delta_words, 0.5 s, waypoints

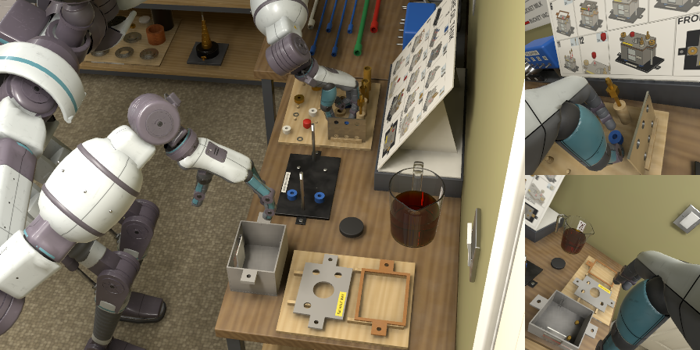R -142 1121 1082, 0 100 0, 98 0 -20, 119, tips 21 -14 152, 30 130 154, 6 130 155. L 110 1355 1590, 10 98 -18, -87 0 -48, 14, tips 21 -34 153, 23 -82 155, 9 -54 93. Base. Camera 2238, -5 70 72, 100 7 0

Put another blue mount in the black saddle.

R up 1t500500500 L down 4 near 1 tipaway 0 close 1t500498500i500501500m500500500 B500500500
